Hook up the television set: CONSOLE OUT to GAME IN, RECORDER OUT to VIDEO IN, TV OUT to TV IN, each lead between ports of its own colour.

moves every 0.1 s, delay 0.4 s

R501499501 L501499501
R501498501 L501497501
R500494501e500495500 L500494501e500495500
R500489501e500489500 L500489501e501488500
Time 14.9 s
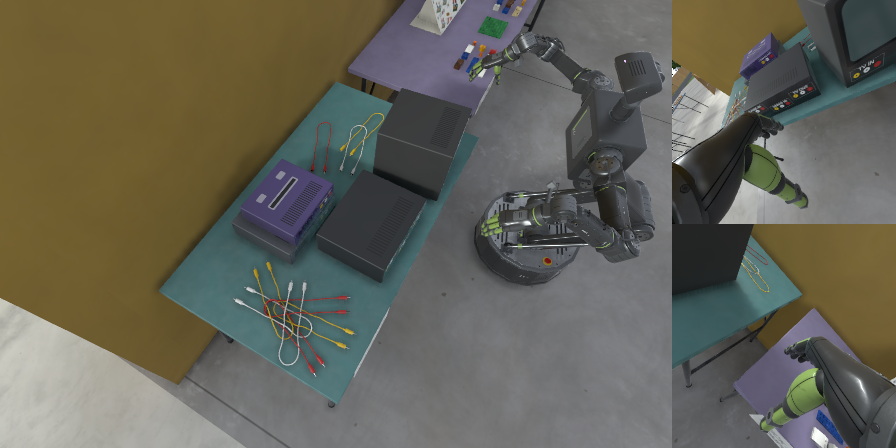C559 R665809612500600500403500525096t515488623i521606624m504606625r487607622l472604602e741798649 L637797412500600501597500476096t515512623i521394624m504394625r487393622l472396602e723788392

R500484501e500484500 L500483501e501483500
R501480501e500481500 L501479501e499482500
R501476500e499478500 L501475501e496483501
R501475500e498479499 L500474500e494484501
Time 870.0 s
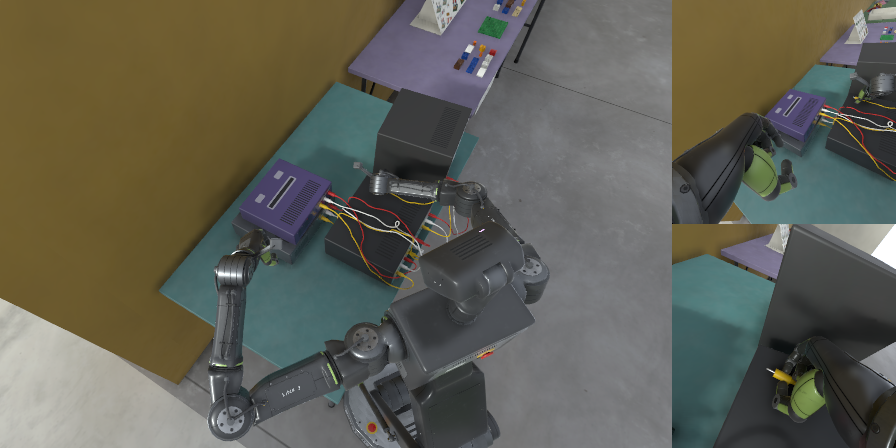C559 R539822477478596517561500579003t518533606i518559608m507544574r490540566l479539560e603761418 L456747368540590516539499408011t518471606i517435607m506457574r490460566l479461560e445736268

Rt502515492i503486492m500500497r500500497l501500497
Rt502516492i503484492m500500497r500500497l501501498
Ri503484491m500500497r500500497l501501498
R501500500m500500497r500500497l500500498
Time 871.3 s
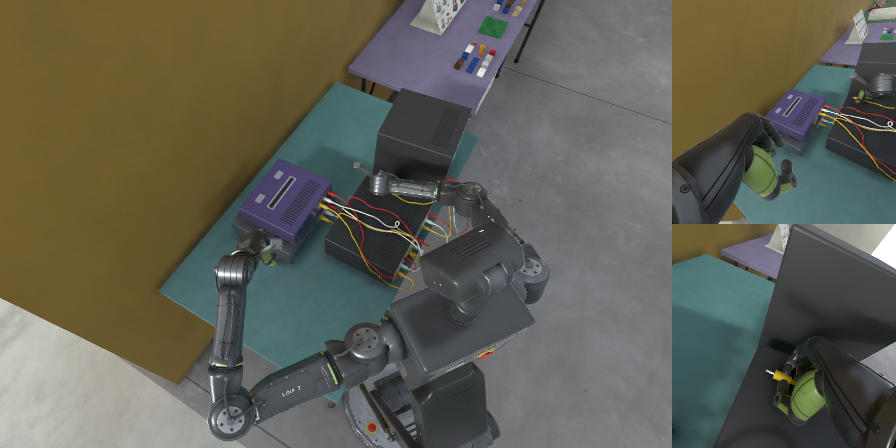C559 R538822477478596517561500579000t517535605i519556607m507544564r491541557l479541552e603761418 L456747368539590516539499408011t518471606i517435608m506457574r490460566l479461560e445736268

R502490499
R502494499
hold
R501498500
hold
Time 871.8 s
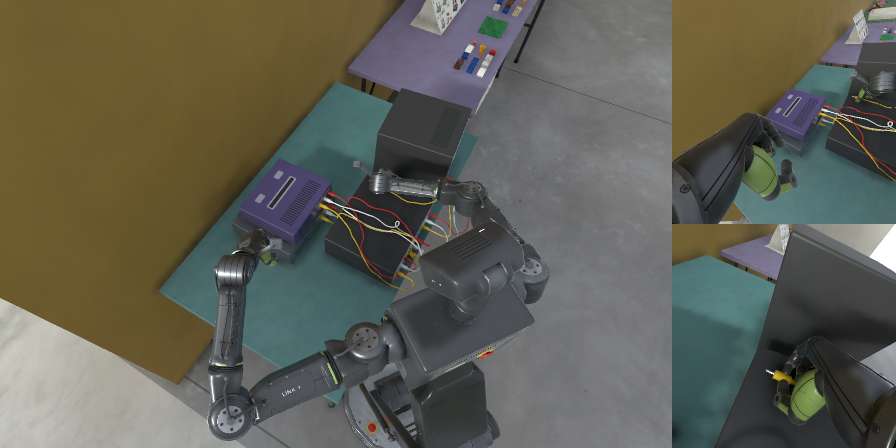C559 R538820477478596517561500579000t517535605i519556607m507545563r490542557l478542551e603760419 L456748368540590516539499408011t518471606i517435607m506457574r490460566l479461560e445736268

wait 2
R502502500
R502506500
R501507499
R500506499t502513493i502488493
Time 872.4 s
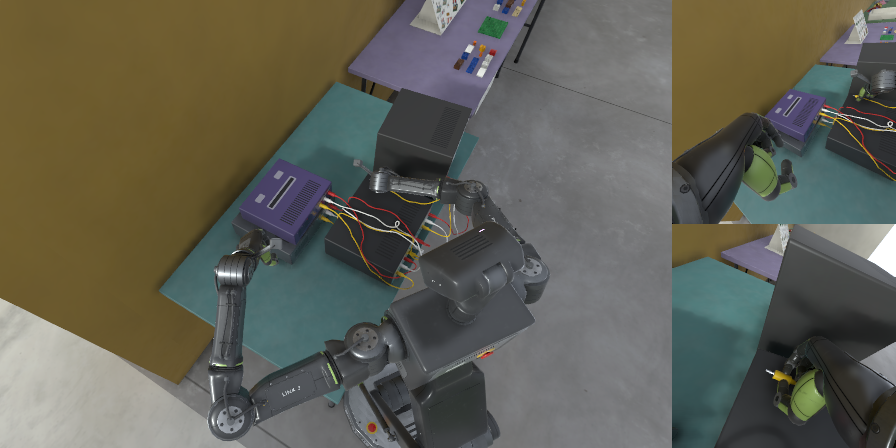C559 R538818477478596517561500579000t517535605i519556607m507545563r490542556l478542551e604759419 L456747368540590516539499408011t518471606i517435607m506457574r490460566l479461560e445736268

R501504499t501504498i501496498
Rt500499500i499501500
Rt500497500i498503500
Rt500495500i499504499
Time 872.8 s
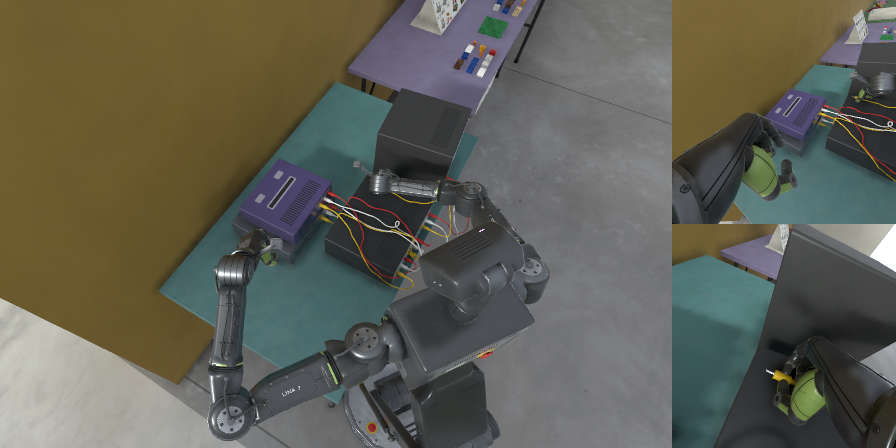C559 R538821477478596517561500579000t517535606i520556607m507545563r490542556l478542551e603761418 L456747368539590516539499408011t518471606i517435607m506457574r490460566l479461560e445736268

Rt500492500i499508499m500499505r500500503l501498502
Rt500494501m500498507r500499504l501497503
Rt500495501i499504500m500498507r500500505l500498506
Rm499500506r500499504
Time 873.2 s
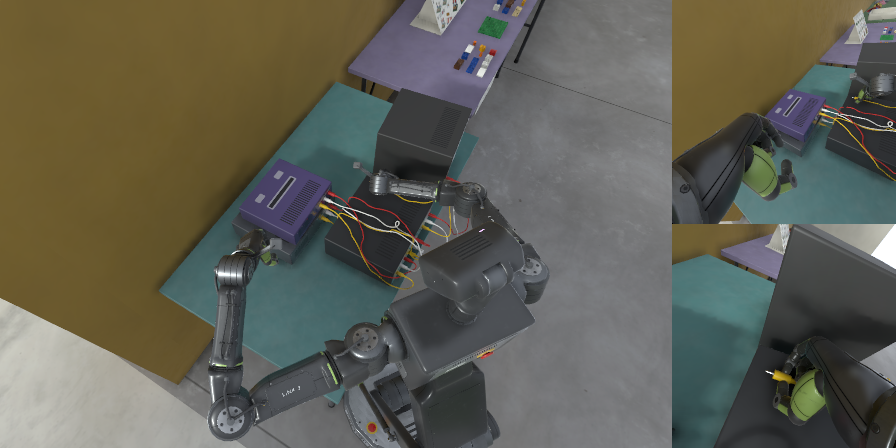C559 R538822477478596517561500579004t517533606i519559608m507545563r490542556l478542551e603761418 L456747368540590516539499408011t518471606i517435607m506457574r490460566l479461560e445736268

R501496499t500498501i500499501r500500503
R501491499m500501503r500500502l501500502
R501485500t500502500r500500502
R501483500t500503500l500500502
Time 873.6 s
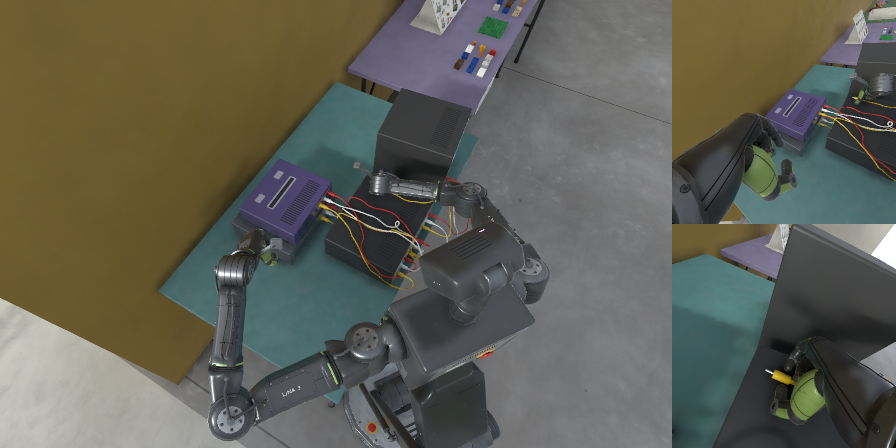C559 R539822477478596517561500579013t518526606i518566607m507543571r490542562l478539557e603761418 L456747368539590516539499408011t518471606i517435607m506457574r490460566l479461560e445736268

R502488500t500503500r500500502l500500501
Rr500499501
Rr500499501
Rr500499501
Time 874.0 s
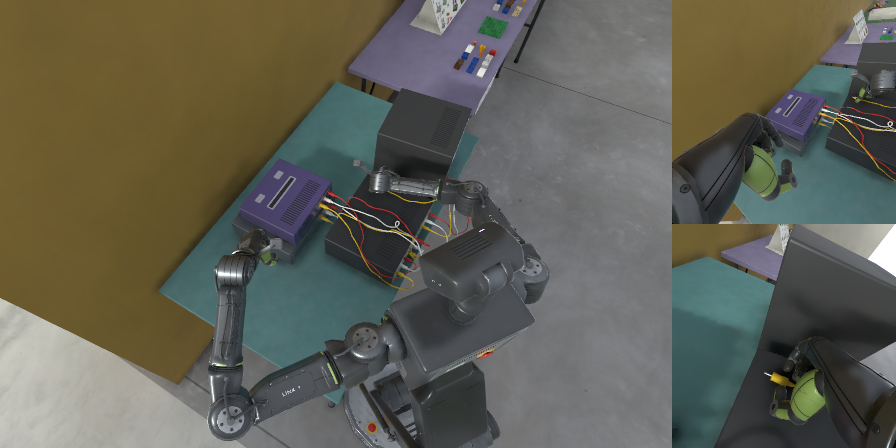C559 R538817477478596517561500579013t518527607i518565608m506543574r490541564l479539559e604759419 L456747368540590516539499408011t518471606i517435607m506457574r490460566l479461560e445736268

R501500499
R500504499500499500500
R500509499500498500500
R501510499
R502508500e498501499
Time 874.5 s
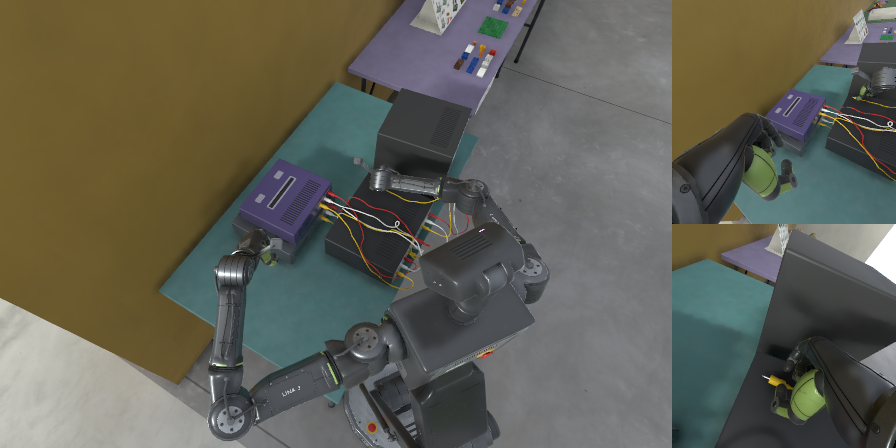C559 R539816477478596517561500579011t518529607i518565608m506544574r490540566l479539559e604759419 L456747368540590516539499408011t518471606i517435607m506457574r490460566l479461560e445736268

R501505500
R501503499
hold
hold
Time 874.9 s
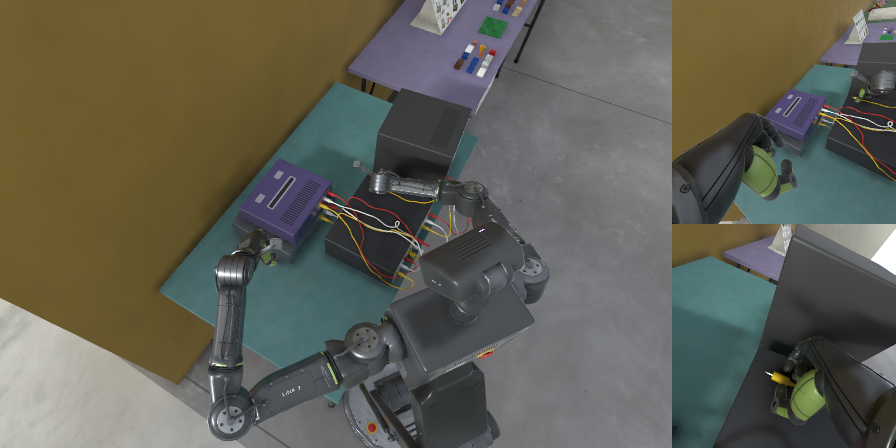C559 R538820477478596516559500580011t518529607i518565608m506544574r490540566l479539559e604760419 L456747368540590516539499408011t518471606i517435607m506457574r490460566l479461560e445736268

hold
R501499499t500505500i500495500
hold
R500500499i500495500
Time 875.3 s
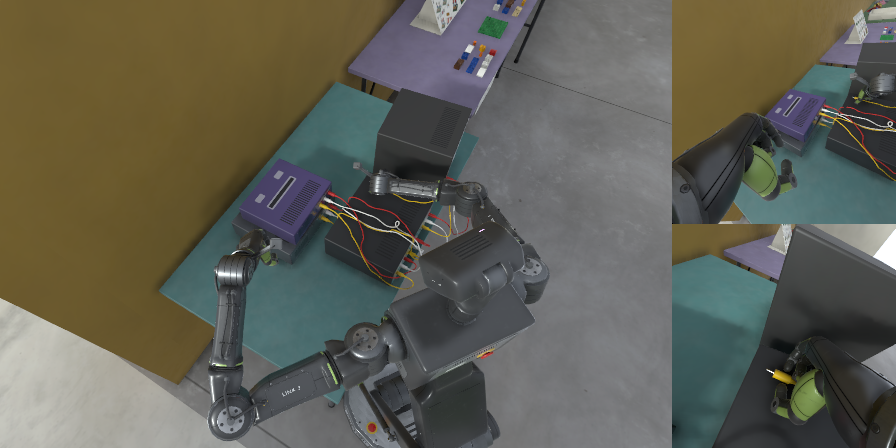C559 R538821477478596516559500580011t518529607i518565608m506544574r490540566l479539559e603761418 L456747368540590516539499408011t518471606i517435607m506457574r490460566l479461560e445736268

Rt500502500i501495500
Ri501495500
Rt500498499i500499499
R501500499t501504497i501494496m500500499r500500499l500500499
R501501499t501512493i502488492m500500497r500500497l501500497
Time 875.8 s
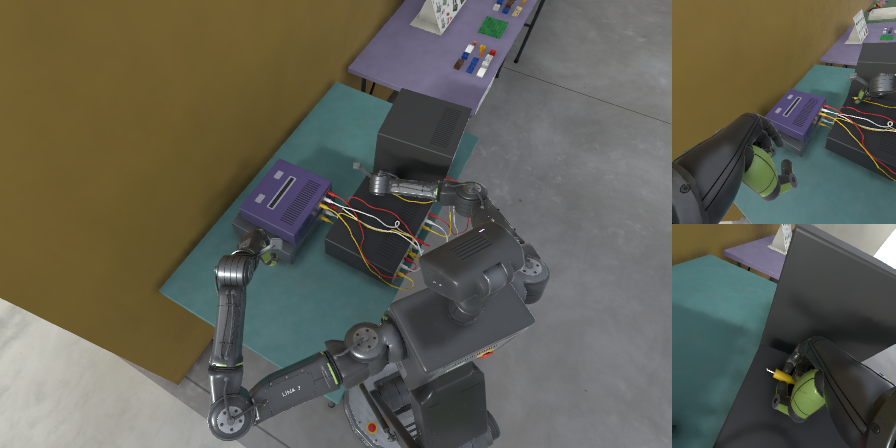C559 R538822477478596516559500580004t517533607i518560608m507544574r490540566l479539559e603761418 L456747368540590516539499408011t518471606i517435607m506457574r490460566l479461560e445736268

Rt502517491i503485490
Ri503486491m500500497r500500497l501501497
R502497500t502517491i503484491m500500497r500500497
R502494500m500500497r500500497l500500498
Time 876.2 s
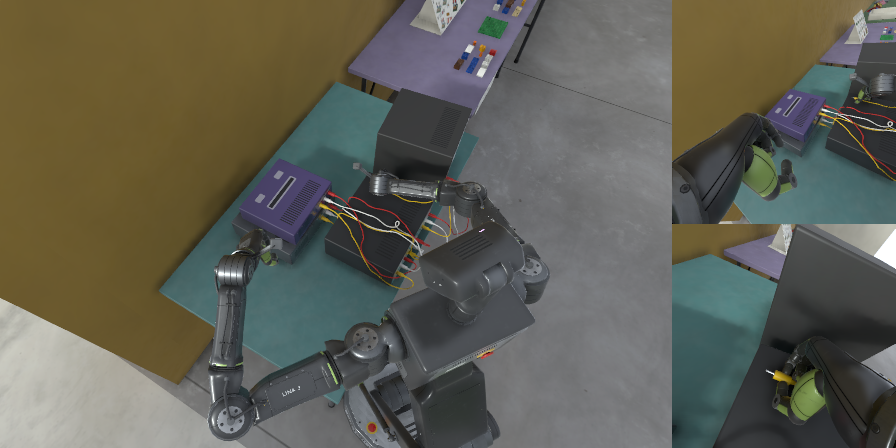C559 R538822477478596516559500580002t518533605i519557607m507543573r490540566l479539559e603761418 L456747368540590516539499408011t518471606i517435607m506457574r490460566l479461560e445736268

R501490500t502516491m500500497r500500497l500500498
R501488499m500500497r500500497l500500498
hold
Rm500500497r500501498l500501498
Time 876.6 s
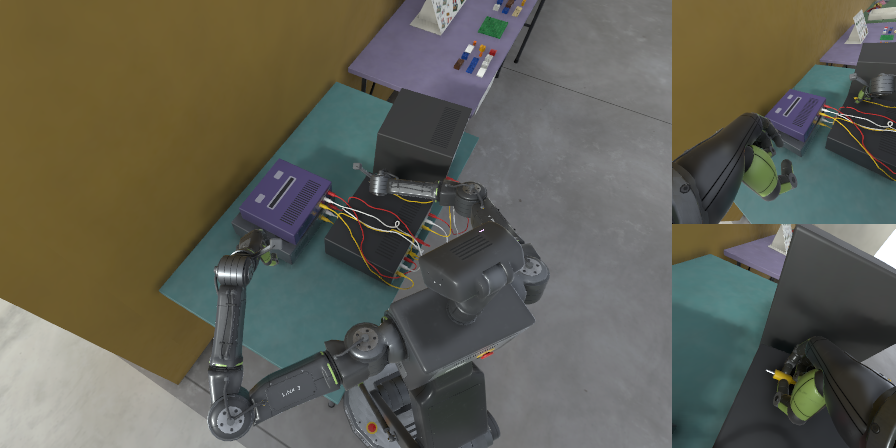C559 R538821477478596516559500580000t518535605i519556607m507544569r490540561l479540555e603760418 L456747368540590516539499408011t518471606i517435607m506457574r490460566l479461560e445736268

hold
hold
R507489497501499500500m500501498r499501499l500501499
R515480494
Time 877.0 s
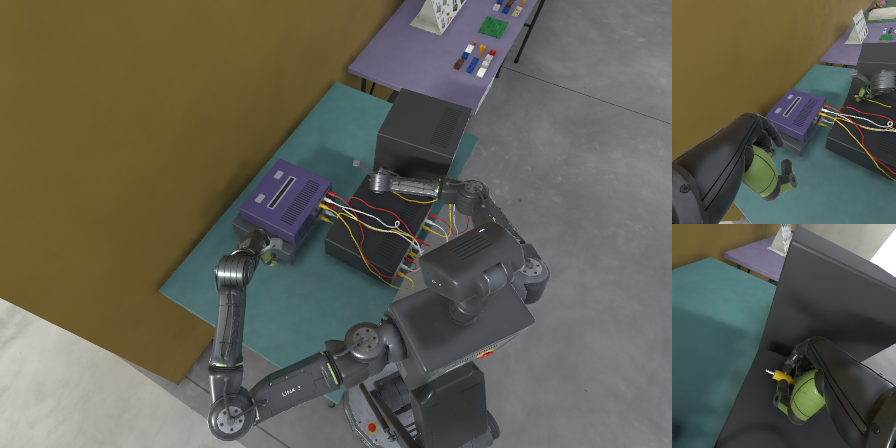C559 R538818477478596516559500580000t518535606i519556607m507544565r491540558l479540553e604759419 L456747368540590516539499408011t518471606i517435607m506457574r490460566l479461560e445736268

R525478490
R534482486501500499500r500501499e536489505
R540483484501499499500
R543485482501499499500
R545487481501499499500
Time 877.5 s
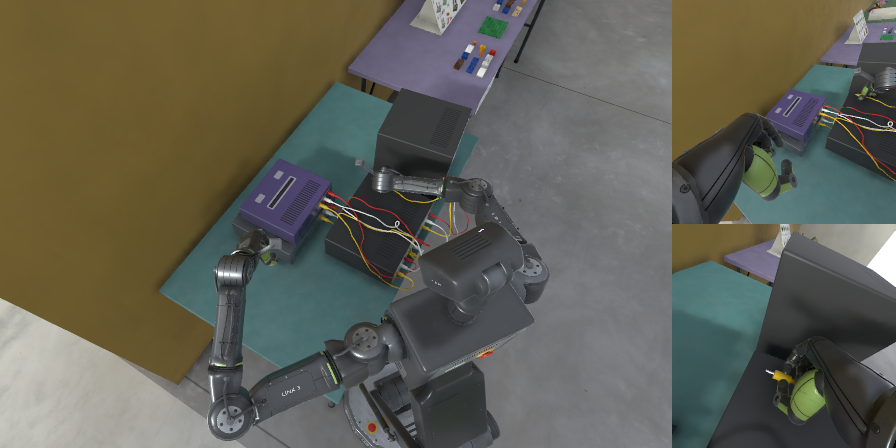C559 R541814476478596517559499581000t518535606i519556607m507545563r490541557l478542551e608758420 L456748368540590516539499408011t518471606i517435607m506457574r490460566l479461560e445736268

R547488481501499499500
R549489482501499498500e547491490
R549491483502499498500e546490487
R550491486502499498500e547491483
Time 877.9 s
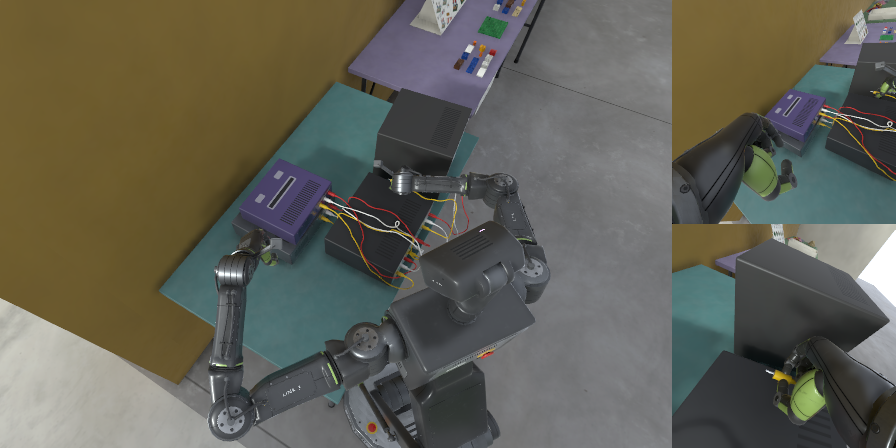C559 R559806468479596519558496582000t518535606i519556607m507545563r490542556l478542551e632753420 L457747368540590516539499408011t518471606i517435607m506457574r490460566l479461560e445735268

R551491489502499498500e546492479
R552492493503499498500e546491475
R551494498504498497500
R551495504504498497500
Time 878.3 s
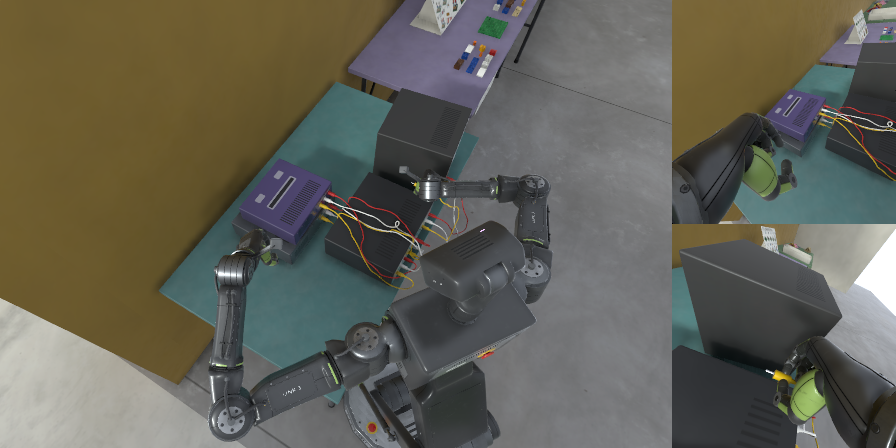C559 R580802460481596522556492582000t518535606i519556607m507545562r490542556l478542551e652749414 L456747368540590516539499408011t518471606i517435607m506457574r490460566l479461560e445735268

R550497511505498497500
R548502517506498496500
R545507520506497496500
R539517521506497496500
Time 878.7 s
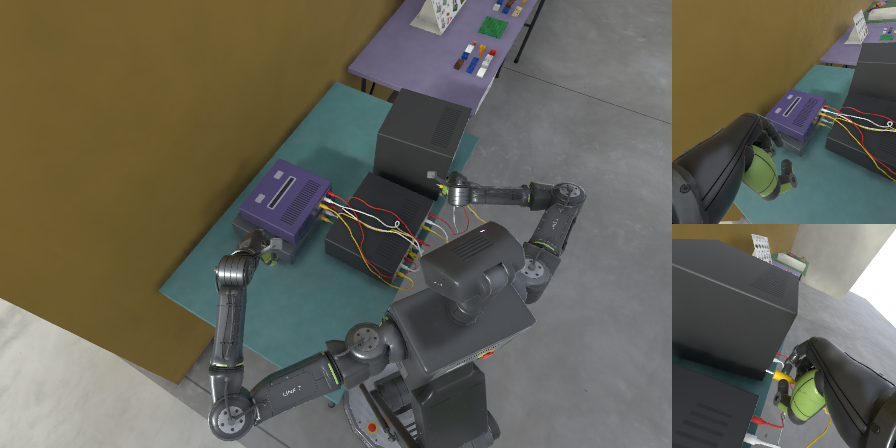C559 R603799458484595527554486583000t518535606i519556607m507545562r490542556l478542551e672746402 L457747368540590516539499408011t518471606i517435607m506457574r490460566l479461560e445736268

R533527521506498497500
R522538519505498498500
R512545515505498498500e490510511
R502549512504499498500
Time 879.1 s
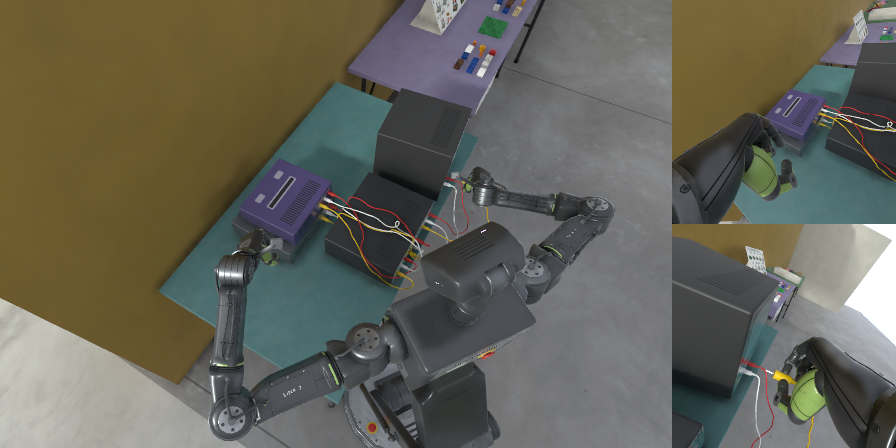C559 R621800465488594533550477583000t518535606i519556607m507545562r490542556l478542551e680745392 L457747368539590516539499408011t518471606i517435607m506457574r490460566l479461560e445736268

R497549511503499499500
R493547509502499499500
R490541508
R489534507502500500500
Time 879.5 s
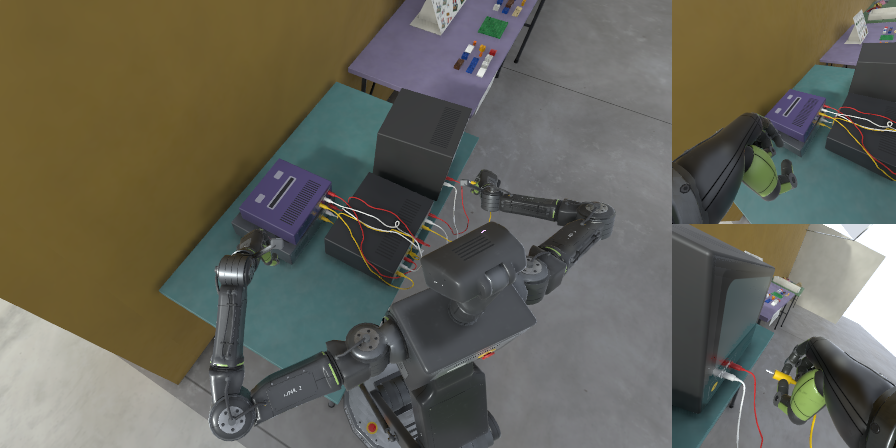C559 R632816473491591539546469583000t518535606i519556607m507545562r490542556l478542551e680748392 L457747368539591516539499408011t518471606i517435607m506457574r490460566l479461560e445736268

R490525505
R494512502
hold
hold
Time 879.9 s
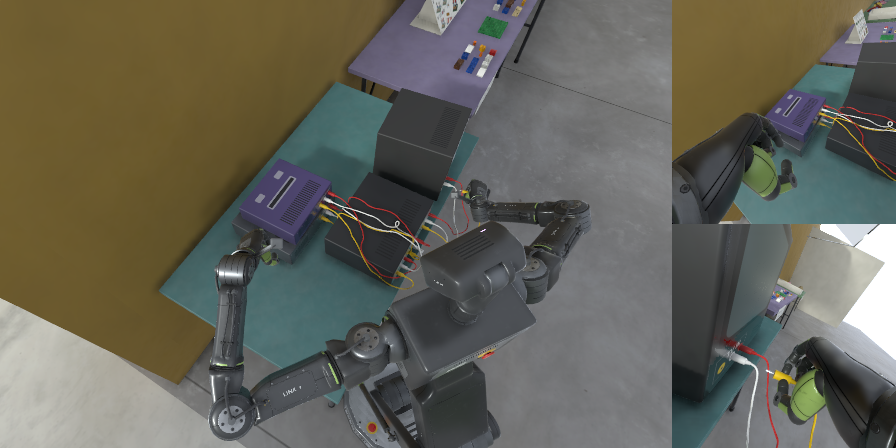C559 R629836478492590542545466583000t518535606i519556607m507545562r490542556l478542551e671757399 L457747368539591516539499408011t518471606i517435607m506457574r490460566l479461560e445735268

hold
hold
hold
R500499499
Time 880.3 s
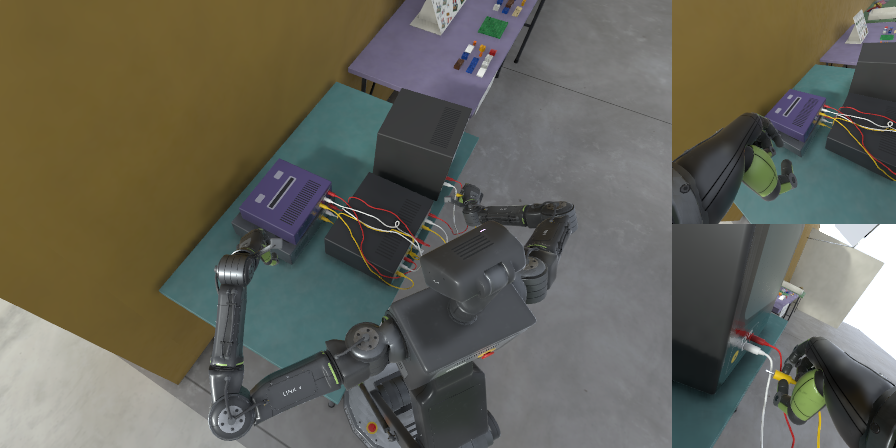C559 R627843480492590543545464582000t518535606i519556607m507545562r490542556l478542551e667762402 L457747368539591516539499408011t518471606i517435607m506457574r490460566l479461560e445735268

hold
R497499500
R492499503500500499500e491501507
R487498506e488501509
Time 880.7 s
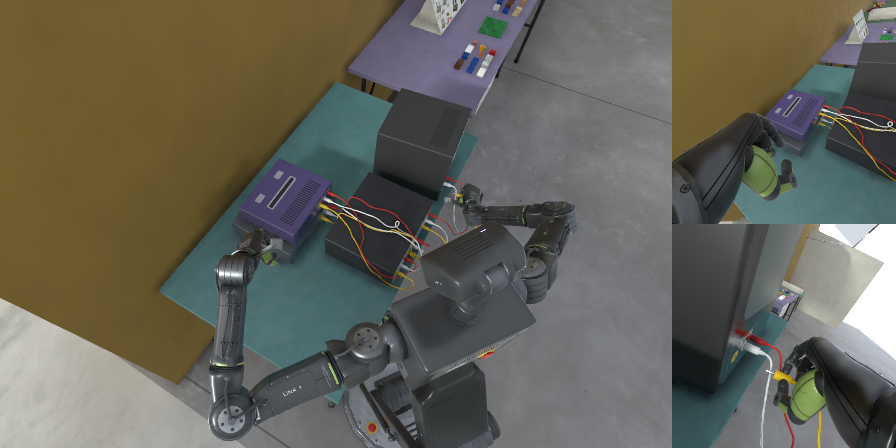C559 R627843480492590543545464582000t518535606i519556607m507545562r490542556l478542551e667762402 L457747368539591516539499408011t518471606i517435607m506457574r490460566l479461560e445735268

R483497508500501499500t503517491r500501500
R483498507499501499500
R486498506
R492498503500500499500
R497498501
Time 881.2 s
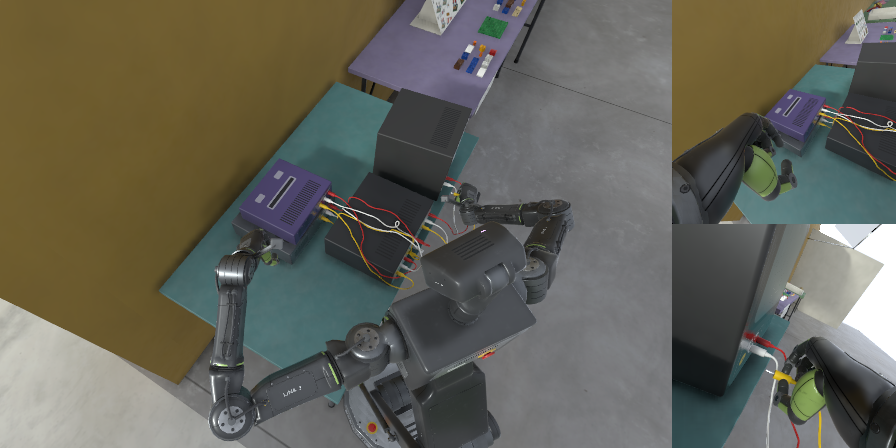C559 R623843482493590543545464582000t518535606i519556607m507545562r490542556l478542551e662763405 L457747368539591516539499408011t518471606i517435607m506457574r490460566l479461560e445736268

hold
hold
hold
hold
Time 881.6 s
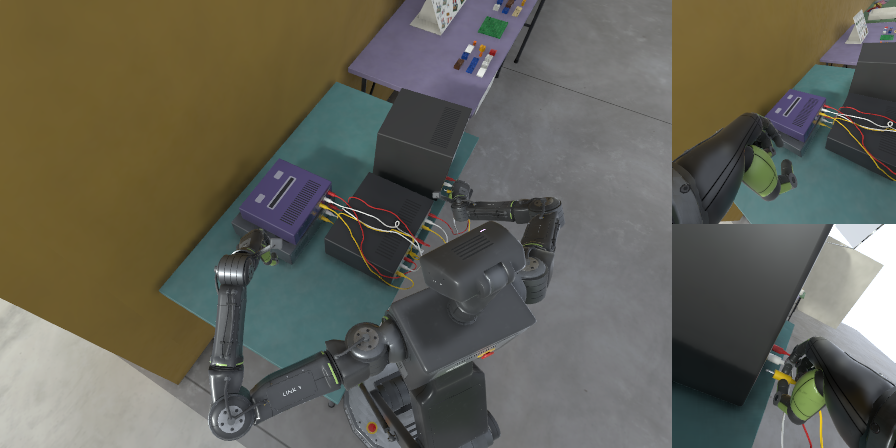C559 R617843484494590543544464582000t518535606i519556608m507545562r490543556l478542551e659764407 L457747368539590516539499408011t518471606i517435607m506457574r490460566l479461560e445735268

hold
R497499500
R494500502
R494499503
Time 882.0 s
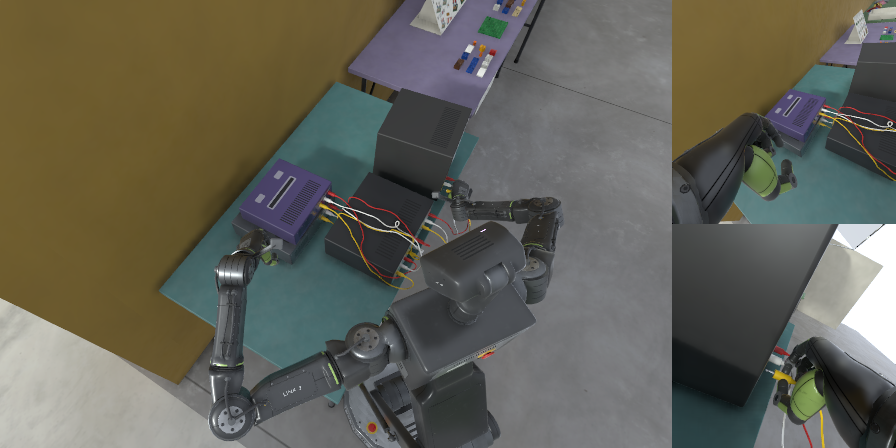C559 R617843485494590543545464582000t518535606i519556608m507545562r490543556l478542551e659764407 L457747368539591516539499408011t518471606i517435608m506457574r490460566l479461560e445735268

R496499502
R494498502500501500500
R493498502
R493498501500501501500
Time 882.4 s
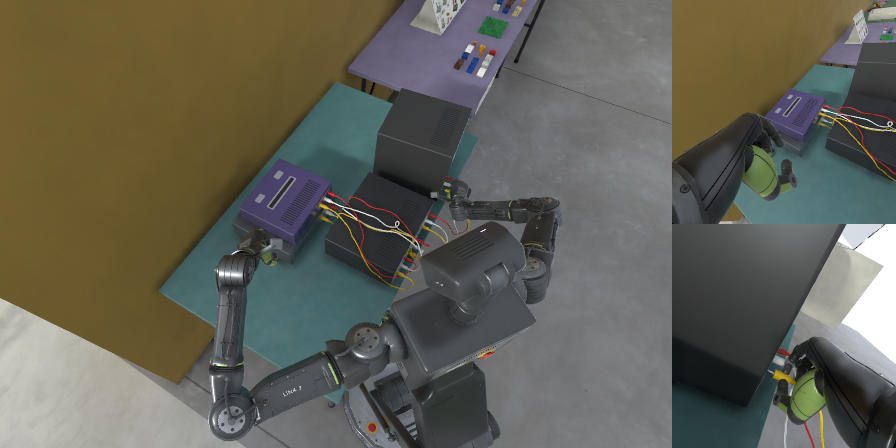C559 R616843485494590543545464582000t518535606i519556608m507545562r490543556l478542551e657765407 L457747368539591516539499408011t518471606i517435608m506457574r490460566l479461560e445735268

R493499501
hold
hold
R498499499500498500500
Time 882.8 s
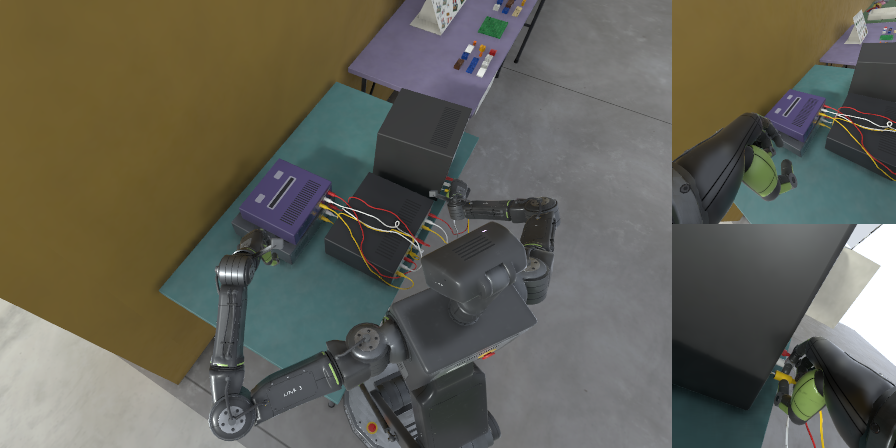C559 R616843486495590542546464581000t517535606i519556608m507545562r490543556l478542551e656765408 L457747368539591516539500408011t518471606i517435607m506457574r490460566l479461560e445736268

R503499497500497500500
R506499496500497500500
R508499495
hold
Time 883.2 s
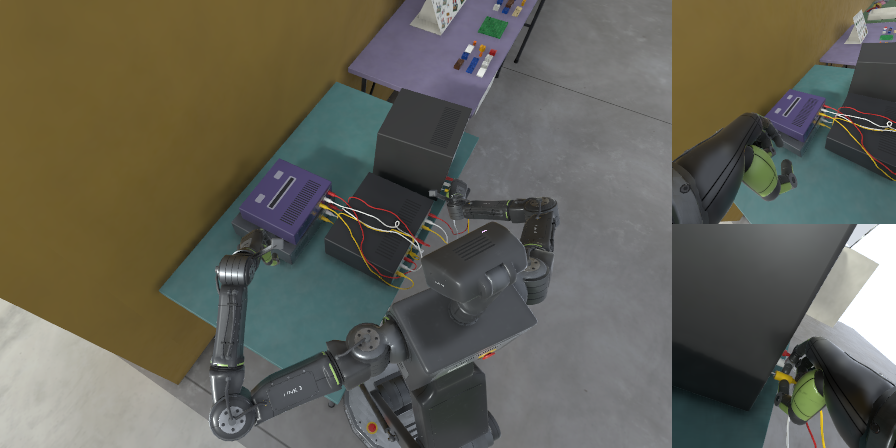C559 R616843486495590543547464581000t516536606i519556608m507545562r490543556l478542551e657765408 L457747368539591516539500408011t518471606i517435607m506457574r490460566l479461560e445736268

R503498498
hold
hold
Rt504516490
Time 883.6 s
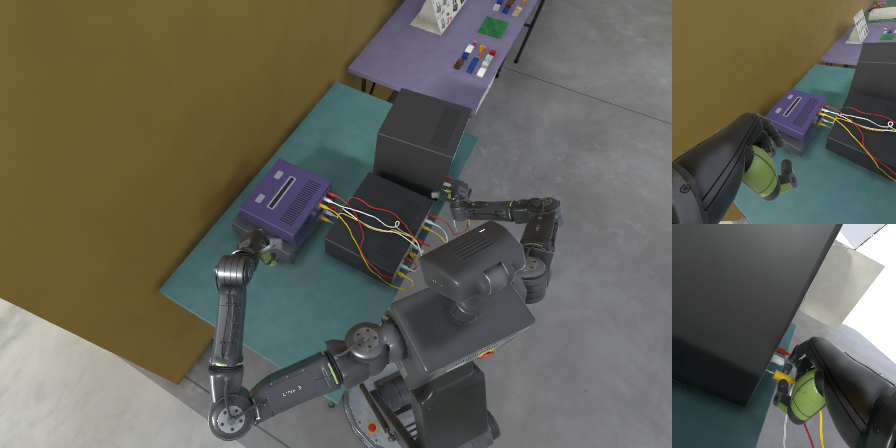C559 R617843484494590542544464582000t518535606i519556608m507545562r490543556l478542551e659764406 L456748368540590516539499408011t518471606i517435607m506457574r490460566l479461560e445735268

hold
hold
hold
hold
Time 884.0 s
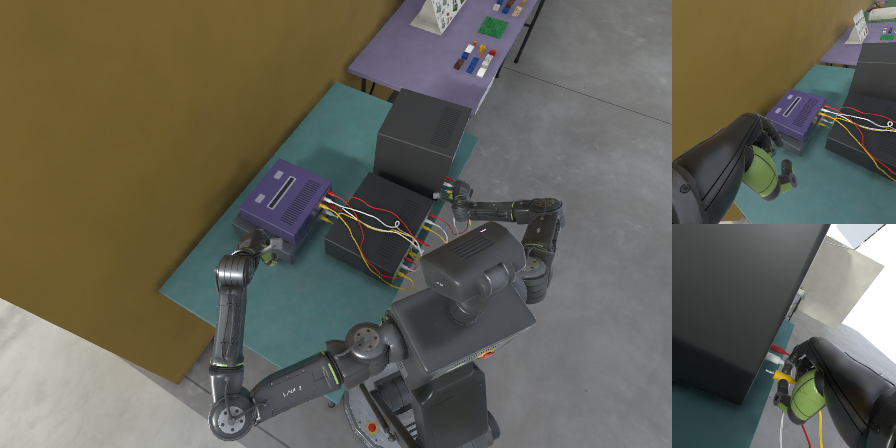C559 R618843484494590542544464582000t518535606i519556608m507545562r490543556l478542551e660764406 L457747368539591516539499408011t518471606i517435607m506457574r490460566l479461560e445735268

hold
hold
R498498500499496497500
R495497501498494495500
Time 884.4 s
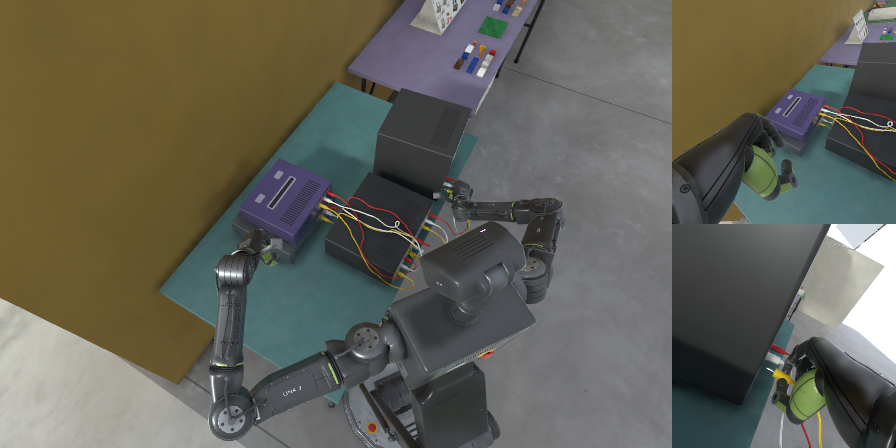C559 R618843484494590542544464582000t520535605i519556608m507545562r490543556l478542551e660764406 L457747368539590516539499408011t518471606i517435607m506457574r490460566l479461560e445735268

R495497502499496497500
R496499501
R496500501e495498504
R495499501
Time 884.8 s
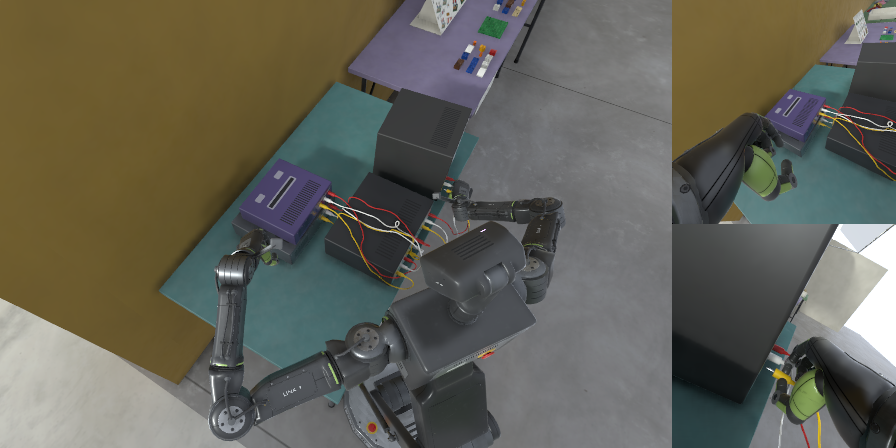C559 R617842484495591541539464585000t520535605i519556608m507545562r490543556l478542551e660764407 L457747368539591516539499408011t518471606i517435607m506457574r490460566l479461560e445735268

R494498502500501501500
R493498502500502501500t502516492i503484489
R493499502
hold
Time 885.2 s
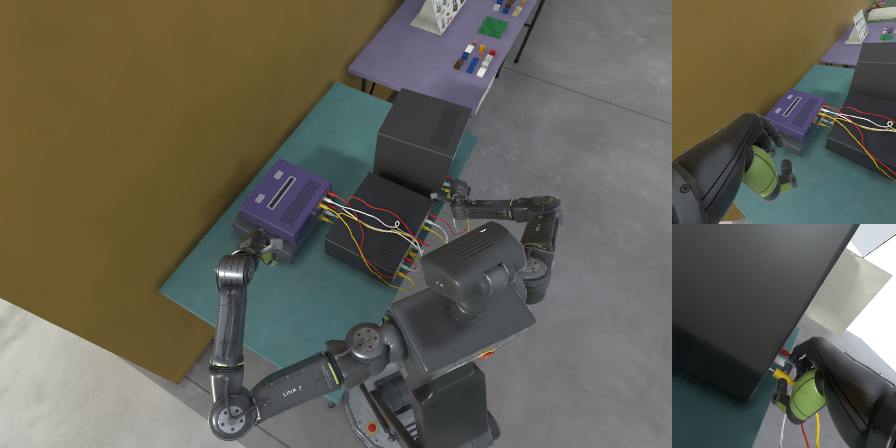C559 R616843485496591541538464585000t520535605i519556608m507545562r490543556l478542551e658763407 L457747368539591516539499408011t518471606i517435607m506457574r490460566l479461560e445736268

R493498501
hold
hold
R493499501
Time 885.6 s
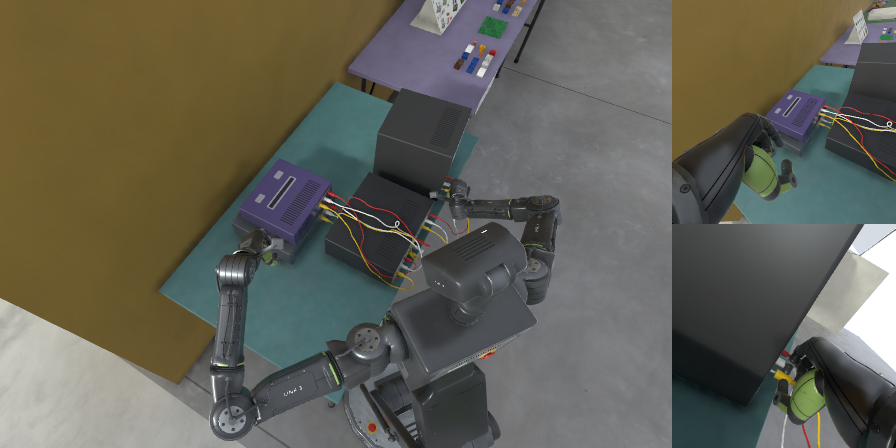C559 R616843485496591541540464584000t518535605i519556608m507545562r490543556l478542551e657764408 L457747368539591516539500408011t518471606i517435607m506457574r490460566l479461560e445736268

R494499501
R497499499500498500500
R502499497
R507499496500499500500
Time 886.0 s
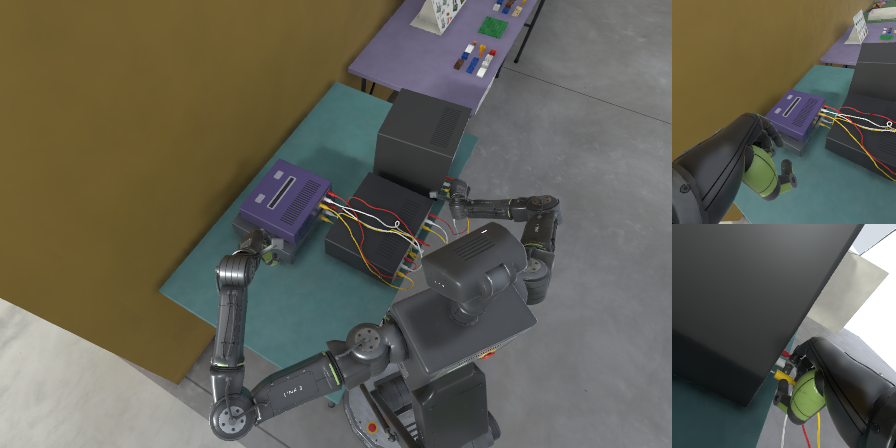C559 R616843485496591541540464584000t518535605i519556608m507545562r490543556l478542551e657764408 L457747368539591516539500408011t518471606i517435607m506457574r490460566l479461560e445736268

R510499496500499500500
R507499496
hold
hold
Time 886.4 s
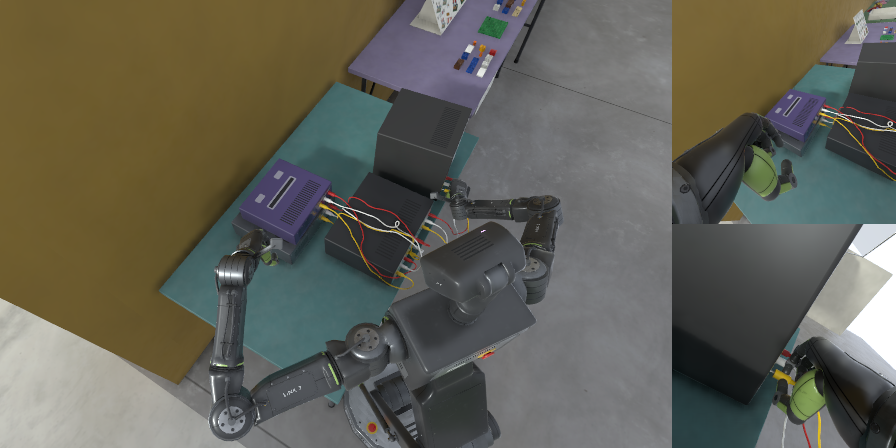C559 R615843485495591541538464585000t519535606i519556607m507545562r490543556l478542551e658763408 L456747368539590516539499408011t518471606i517435608m506457574r490460566l479461560e445736268

R501499500
hold
hold
hold
